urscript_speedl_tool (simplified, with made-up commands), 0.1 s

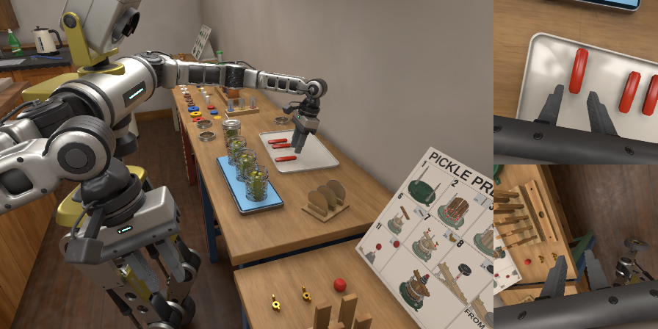R -125 352 303, 29 96 -4, -94 28 -20, 28. L 154 502 979, -27 96 -5, -20 0 98, 36. Base. Camera 1413, -2 50 87, 100 3 0

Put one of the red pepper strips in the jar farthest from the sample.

right: speedl(in_tool([0.000, 0.000, 0.000, 0.00, 0.00, 0.00]), a=5)
right: rq_move(191)
left: speedl(in_tool([-0.031, 0.001, 0.107, 0.09, -0.03, -0.04]), a=5)
left: rq_move(179)
set_base([0.000, 0.000, 0.00])
